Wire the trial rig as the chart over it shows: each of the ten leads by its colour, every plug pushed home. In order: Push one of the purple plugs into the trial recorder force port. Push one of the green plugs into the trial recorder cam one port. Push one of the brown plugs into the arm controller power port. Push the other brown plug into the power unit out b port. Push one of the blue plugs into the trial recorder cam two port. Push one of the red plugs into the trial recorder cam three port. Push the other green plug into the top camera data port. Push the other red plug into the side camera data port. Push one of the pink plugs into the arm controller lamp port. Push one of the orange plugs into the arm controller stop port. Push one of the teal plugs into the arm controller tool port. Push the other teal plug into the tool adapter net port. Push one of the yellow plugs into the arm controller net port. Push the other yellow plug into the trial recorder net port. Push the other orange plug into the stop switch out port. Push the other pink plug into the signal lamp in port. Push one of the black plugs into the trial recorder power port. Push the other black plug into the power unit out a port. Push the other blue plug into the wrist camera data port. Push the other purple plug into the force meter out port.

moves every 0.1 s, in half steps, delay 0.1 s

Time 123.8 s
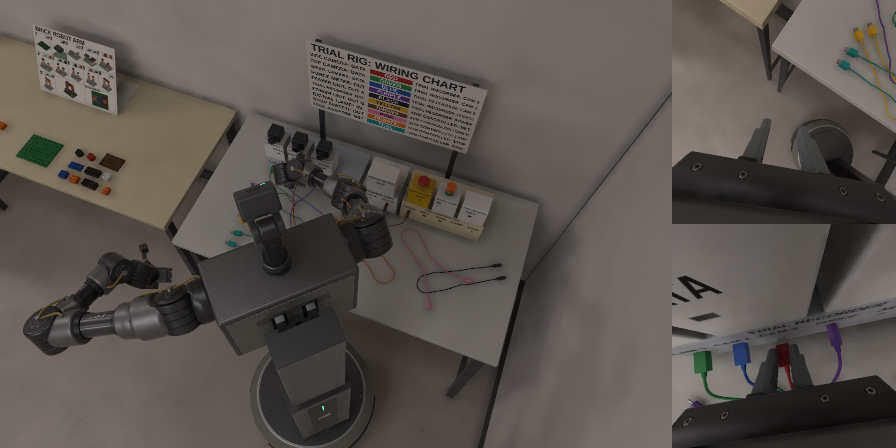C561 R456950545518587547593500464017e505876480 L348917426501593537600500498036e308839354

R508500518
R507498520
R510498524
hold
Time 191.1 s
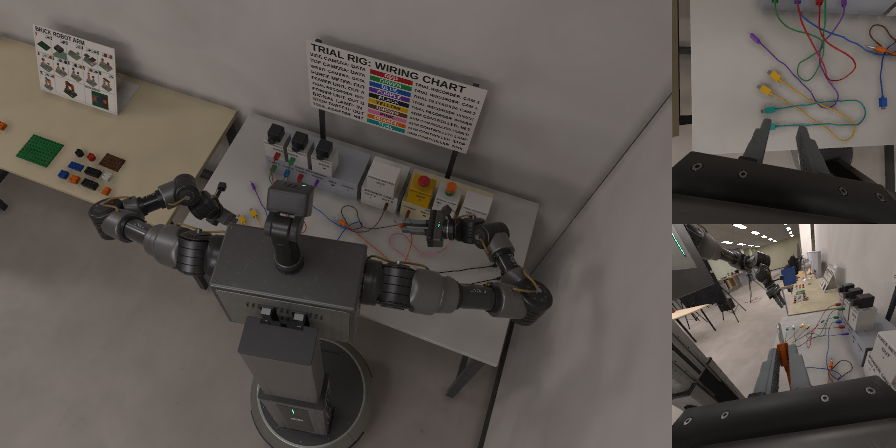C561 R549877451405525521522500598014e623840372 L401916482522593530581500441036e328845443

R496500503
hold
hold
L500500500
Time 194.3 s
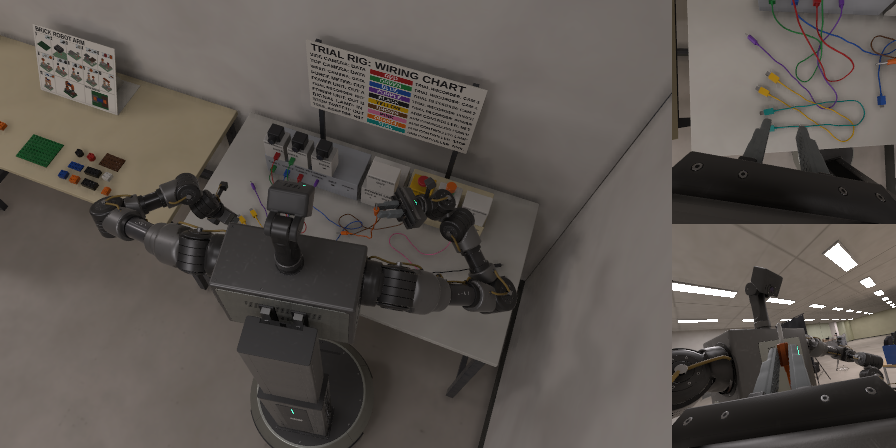C561 R522809427415458467464500593014e609866389 L401916482522593530581500441036e327845443

R510548533502516496500
R518582558503528495500
R523598567502534492500e524472461
R521600571500536491500
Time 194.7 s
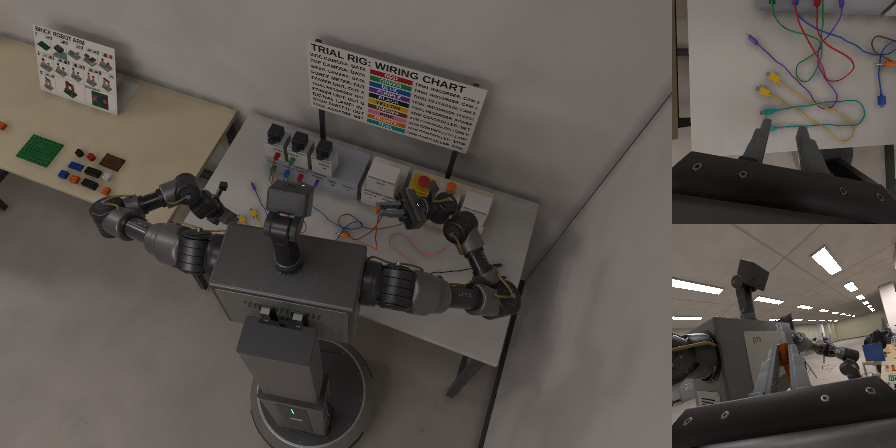C561 R525823437410461481479500598014e612863383 L401916482522593530581500441036e327845443

R521600571501538489500
R521602571501538489500
R521602566500538488500
R521602566498540487500
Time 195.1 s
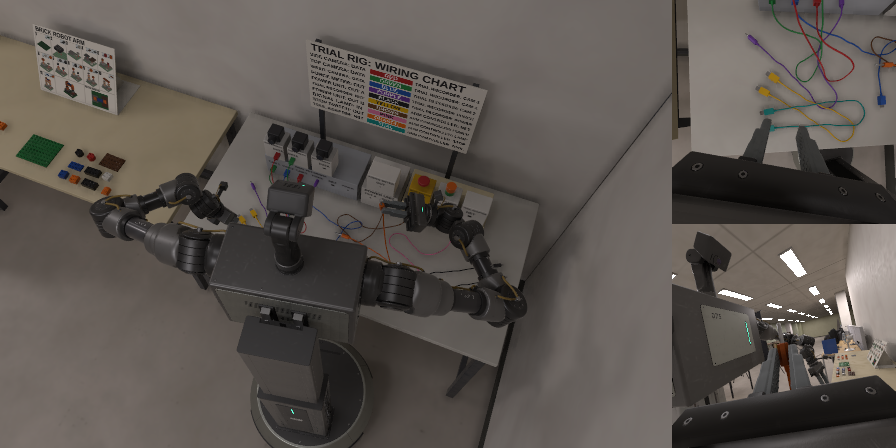C561 R530844451406467506506500600014e613862378 L401916482522593530581500441036e327845443

R521598562498540487500
R521594557498540487500
R520592547496540486500
R520584538494538485500
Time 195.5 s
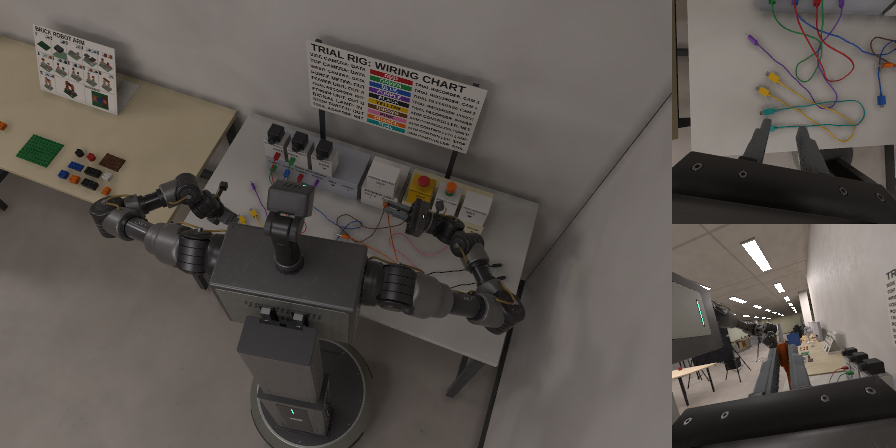C561 R534864463408476532533500594014e612865374 L401916482522593530581500441036e327845443

R526576528493538485500
R533572518491538484500
R544566511489536483500
R553562504488534484500
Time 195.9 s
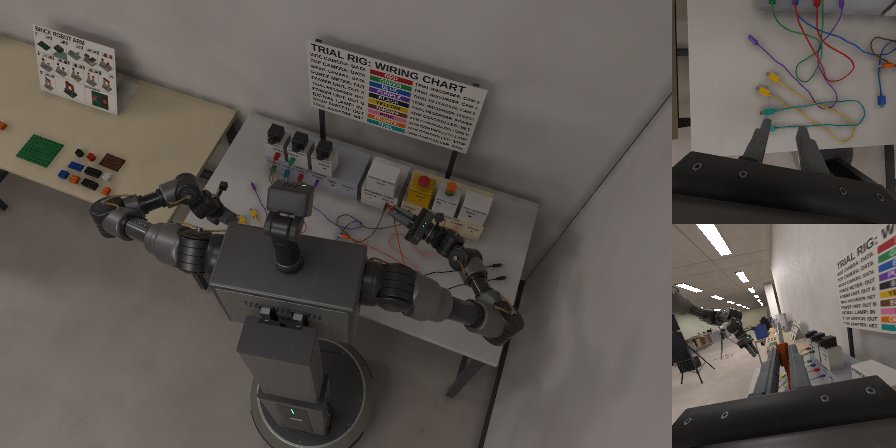C561 R541879467418489556557500582014e611865365 L401916482522593530581500441036e327845443

R562558500486534483500
R569558494485534482500
R574554490483532481500e517460461
R577552488480532482500
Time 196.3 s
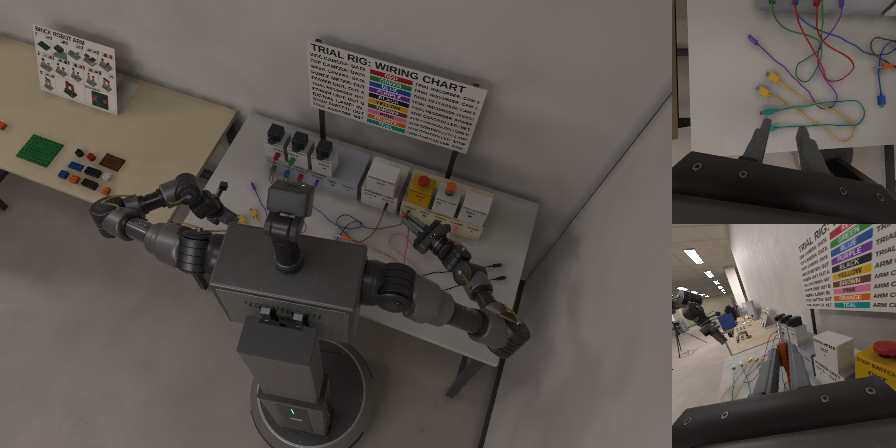C561 R553890467431503573573500569014e612862358 L401916482522593530581500441036e327845443

R580550487479532484500
R582550483476532485500
R583550482476530485500
R583548482475530487500
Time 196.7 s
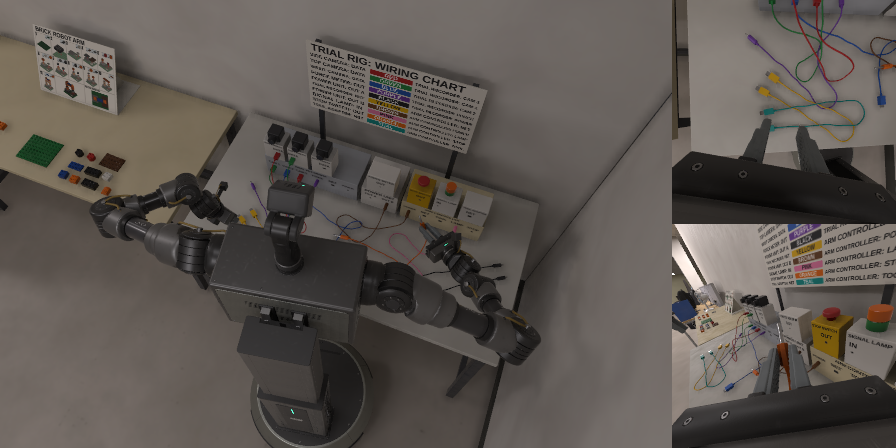C561 R572901463453525584587500549014e616851350 L401916482522593530581500441036e327845443

R582548483474530488500
R582550483472530489500
R579548484474530490500
R575550484473530492500
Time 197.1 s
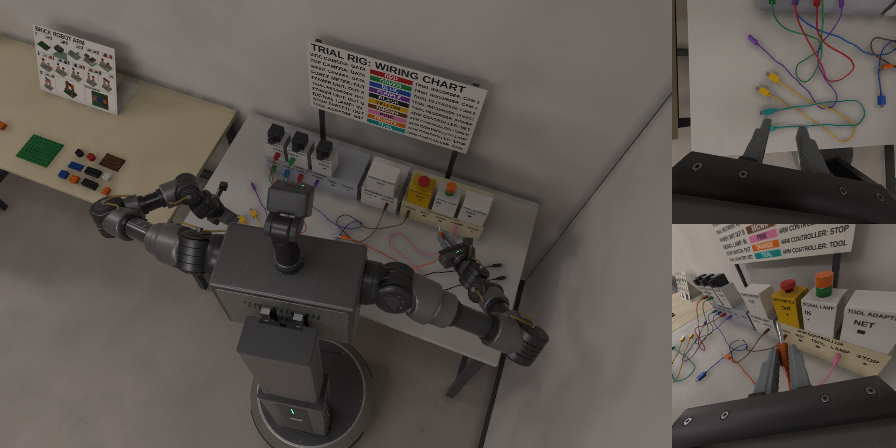C561 R589911459473544586596500529014e618844349 L401916482522593530581500441036e327845443

R569552485472530494500
R566552488472530494500
R558554493471530495500
R550556496470530497500
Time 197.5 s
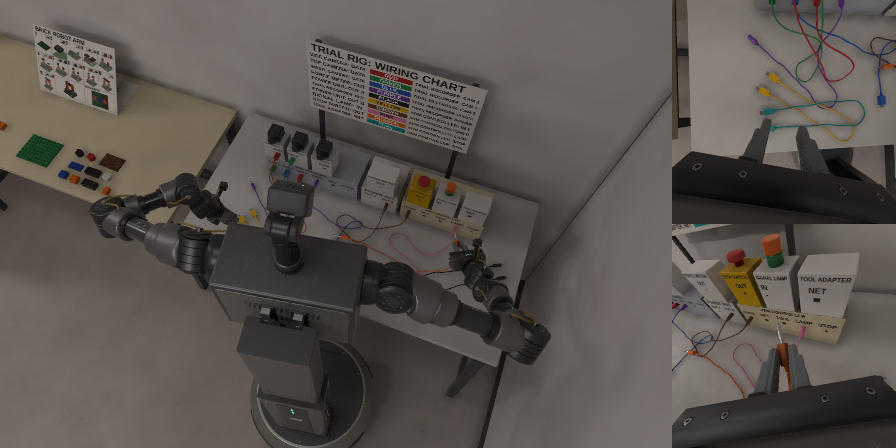C561 R602922457493561579600500509014e619845350 L401916482522593530581500441036e327845443

R542558502471530498500
R535562508473530499500
R526572519474532502500
R523576533473532504500
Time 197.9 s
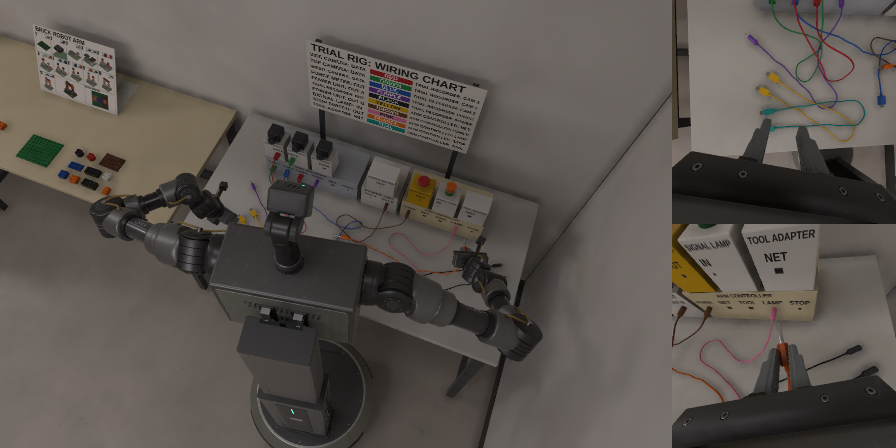C561 R610933458507573568599500490014e617852354 L401916482522593530581500441036e327845443

R522578551472532505500
R522568560474530506500
R519548553481522506500
R515526543486516504500
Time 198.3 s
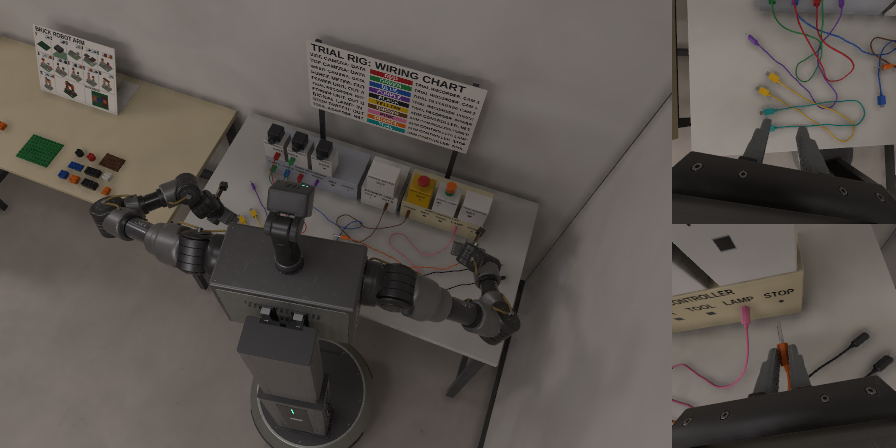C561 R615949469517585550594500467014e607871373 L401916482522593530581500441036e327845443

R511508529
R506500519
R504498509
hold
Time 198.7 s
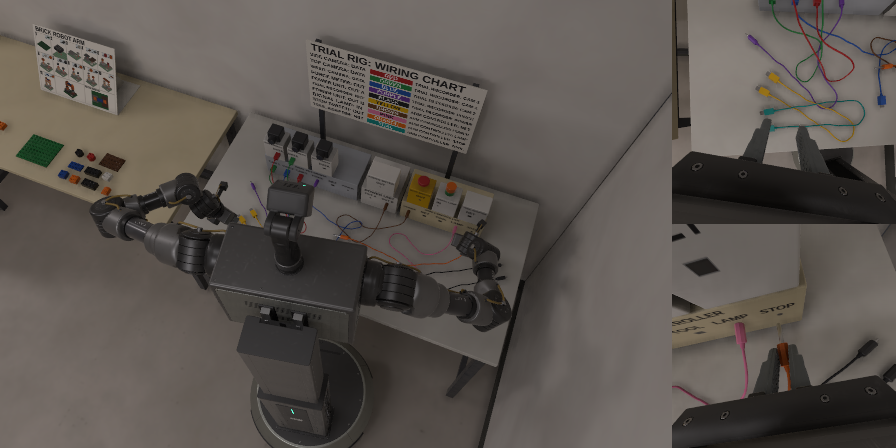C561 R616951474518587546593500464014e606873380 L401916482522593530581500441036e327845443

hold
hold
hold
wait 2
R506500506
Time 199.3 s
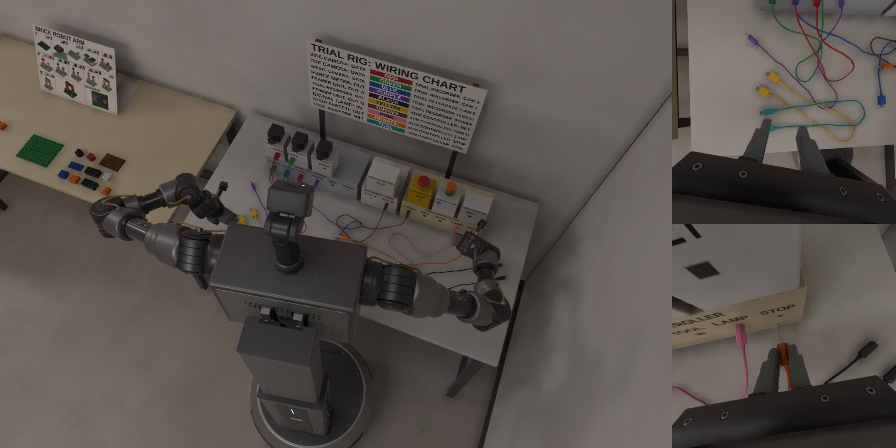C561 R616950474518587546593500464014e606873380 L401916482522593530581500441036e327845443

R514500512
R512500516
R508502514
R506500515
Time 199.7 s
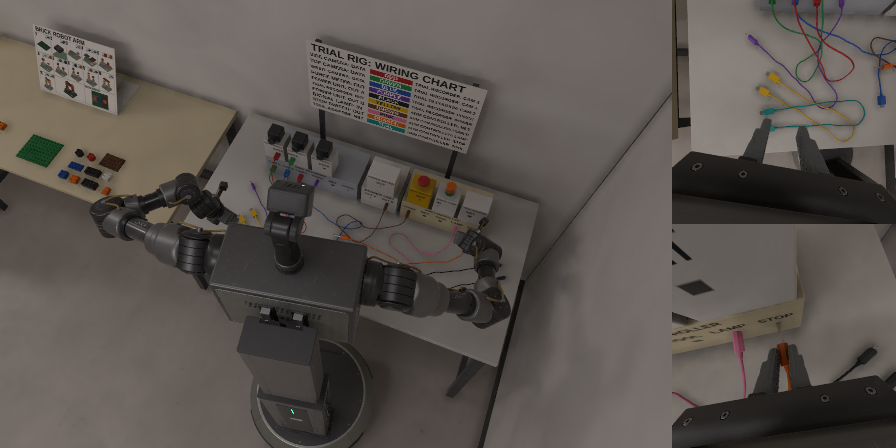C561 R618951476518587546593500464014e605873382 L401916482522593530581500441036e327845443

R507498515
R505502512
R502500505
hold
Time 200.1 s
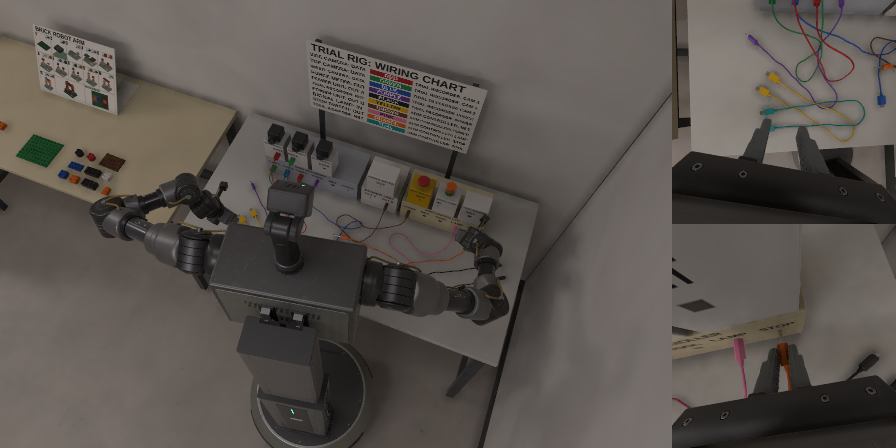C561 R620951478518587547593500464014e605873384 L401916482522593530581500441036e327845443

hold
R503500511
R506500519
R509500525
R510500528
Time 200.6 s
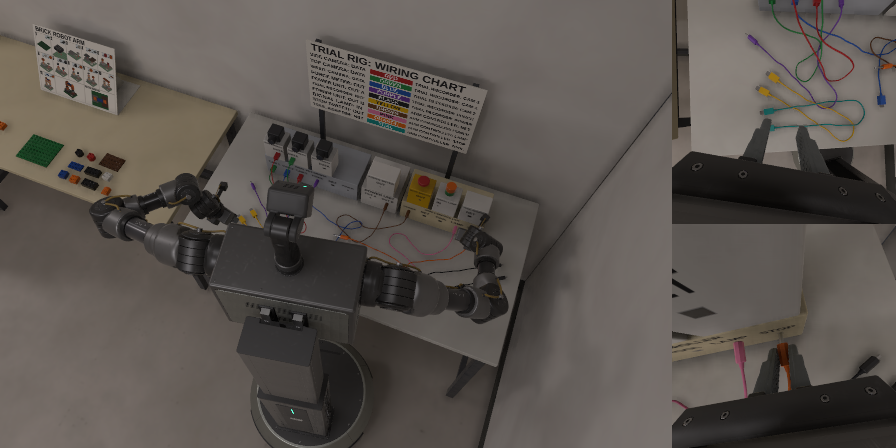C561 R620950480518587546593500464014e604873387 L401916482522593530581500441036e327845443

R511500531
R512500532
R509500525
R507500520
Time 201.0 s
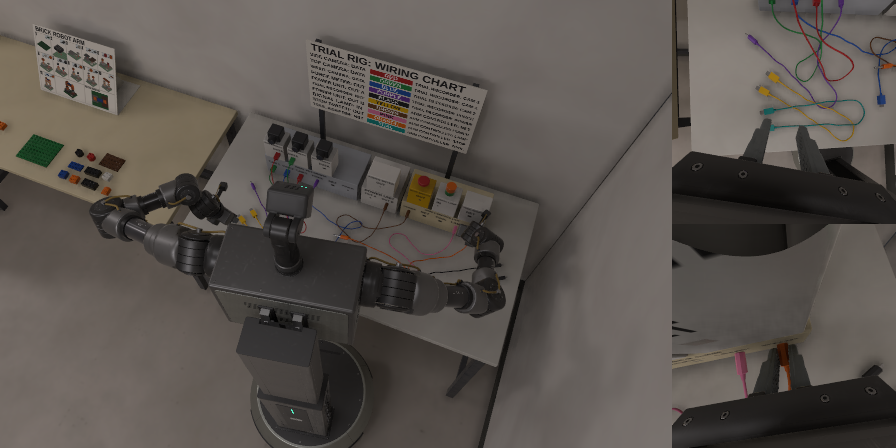C561 R621951483517588545593500464014e603873391 L400916481522593530581500441036e327845443

hold
hold
R504500509
R502500501505500498514
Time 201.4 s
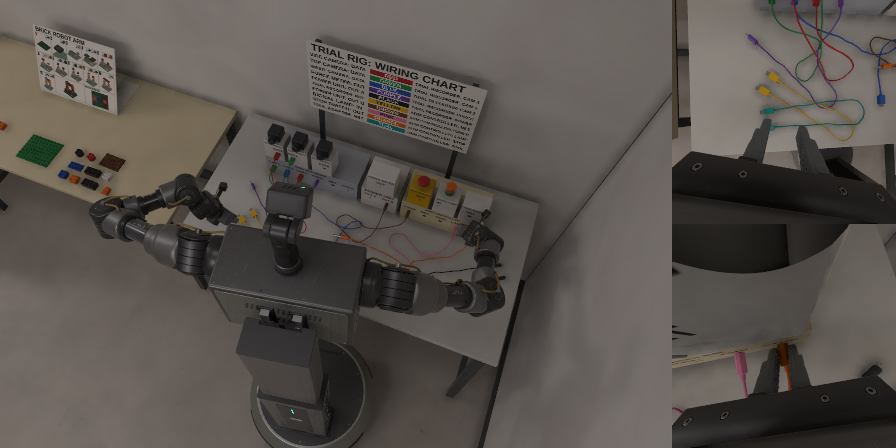C561 R621951483517588545593500464014e603873391 L400916481522593530581500441036e327845443

R500500500505500498509
hold
hold
R499498497 L500500500
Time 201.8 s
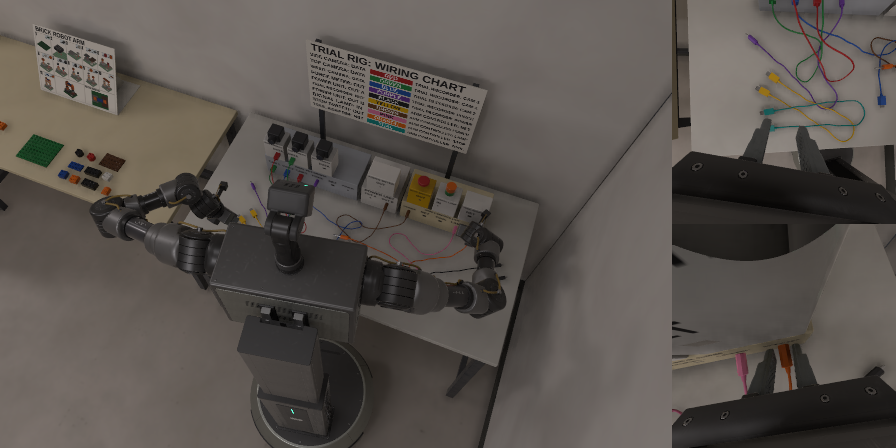C561 R621951483518587546593500464023e604874389 L401916482522593530581500442036e327845443

R502500496500500500500
hold
R502500501500500500477
hold
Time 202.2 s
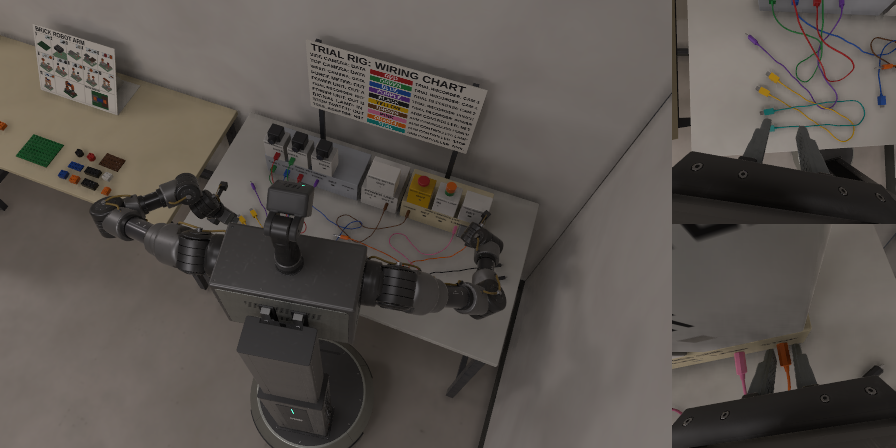C561 R621951483518587547593500464023e604874389 L401916482522593530581500442036e327845443

R499498502 L498500499
hold
hold
R502498505
R505498512
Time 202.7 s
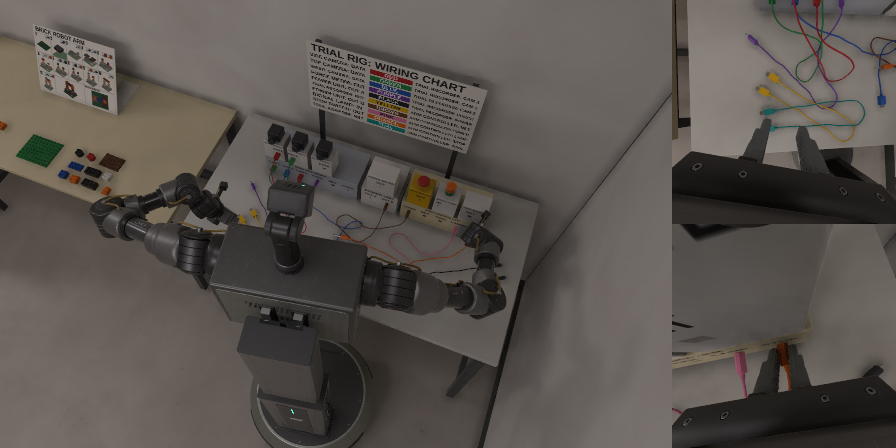C561 R621951483518587546593500464014e604874389 L401916482522593530581500441036e327845443

R507498517 L500500500
R508500523
hold
hold
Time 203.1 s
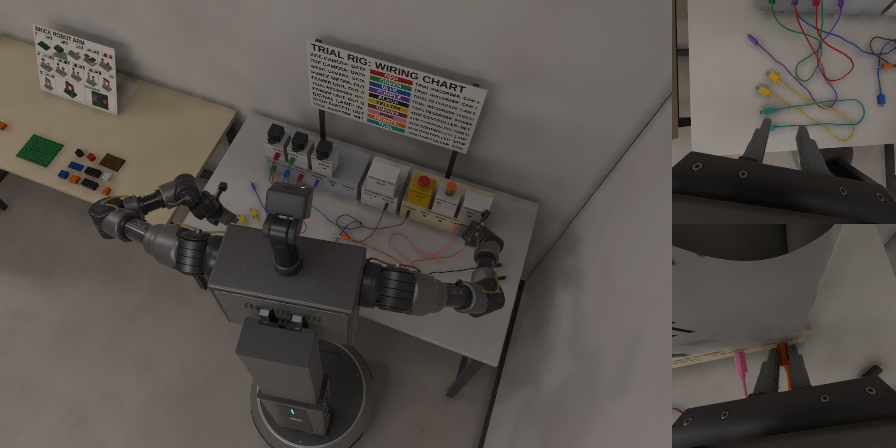C561 R621951483518588545593500464014e603874391 L400916481522593530581500441036e327845443

R508500523 L502502505
hold
hold
R503500511
R498500499
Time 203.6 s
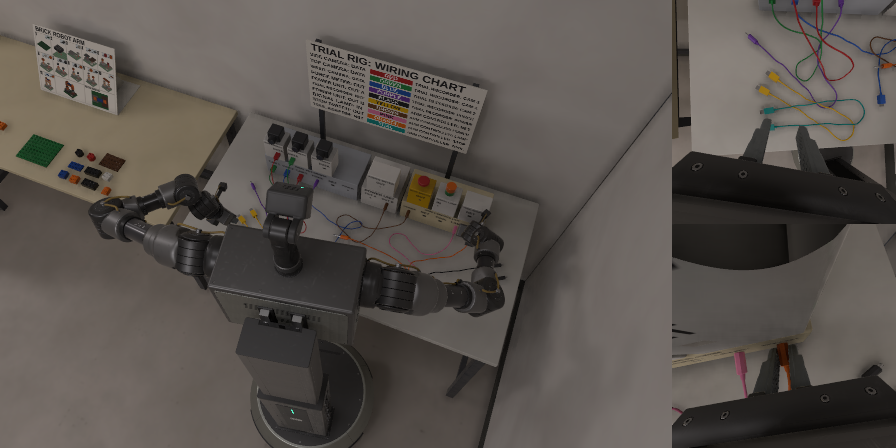C561 R621951483518588545593500464014e603874391 L400916481522593530581500441036e327845442

R497498496 L504502505
L502500501
hold
R498498499
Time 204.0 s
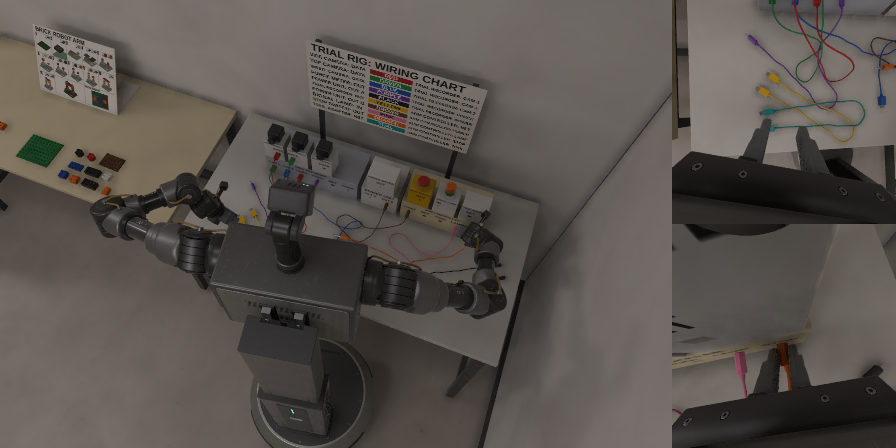C561 R621951483518587546593500463014e604874389 L401916482522593530581500442036e327845443

L500500500
R497498496500500500514
R497498496500500500513
hold
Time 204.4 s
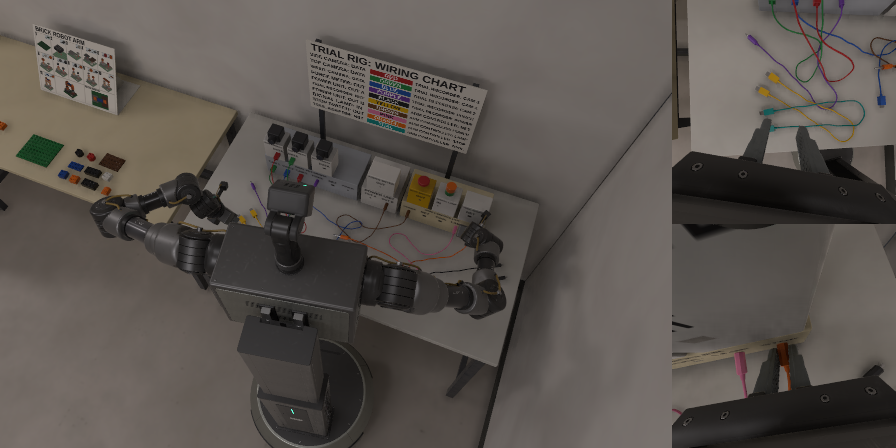C561 R621951483518587546593500463014e604874389 L401916482522593530581500442036e327845443

hold
R500498500 L498500499
hold
R495492493e510490490
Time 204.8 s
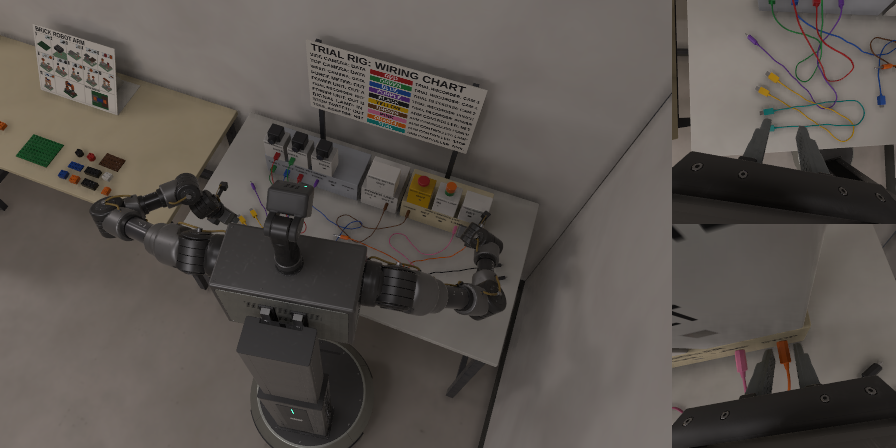C561 R621950482518587546593500463027e604874388 L401916482522593530581500441036e327845443

R487474477500498500500 L500500500
R474458463503494499503
R458450461505490498500
R438452471505486498500
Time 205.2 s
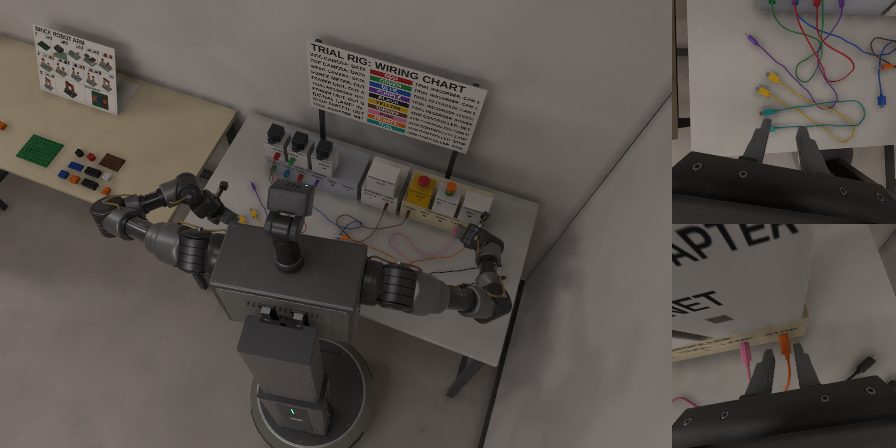C561 R618946478518586547594500465028e607871383 L401917482522593530581500441036e327845443

R423460487505482498500
R410466501505482498500
R404472509507484499500
R398474515507484499500
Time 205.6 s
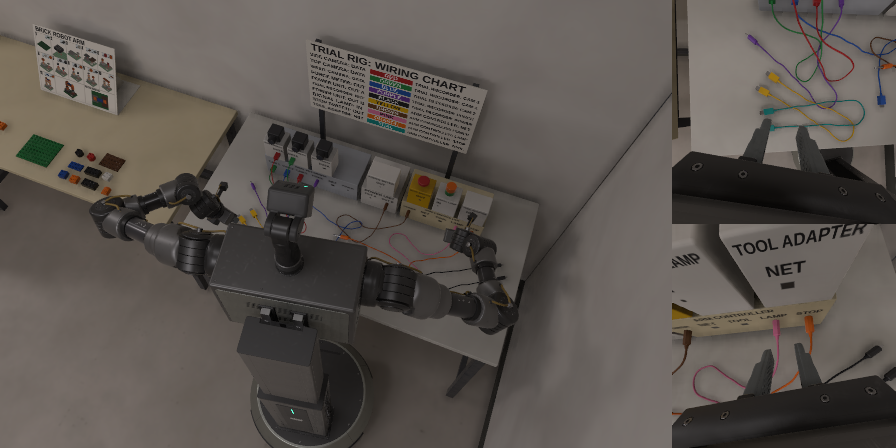C561 R604937475514584553597500475030e609869376 L401916482522593530581500441036e327845443

R396476516507482499503
R395476518507482499500
R392476518506482501500
R393476521506484501503
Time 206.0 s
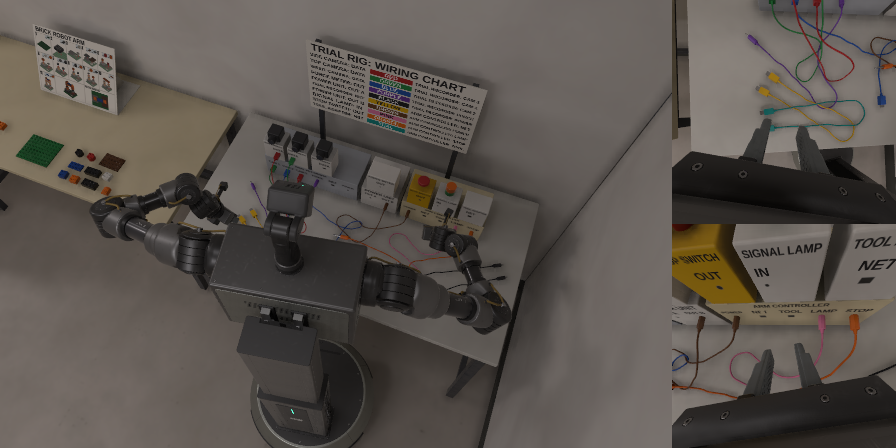C561 R582932478508581558599500487031e605874378 L401916482522593530581500441036e327845443

R393478521507484499500
R394478519507484499500e466528538
R395478518506482501500e465526540
R399478518506482501500e461526538
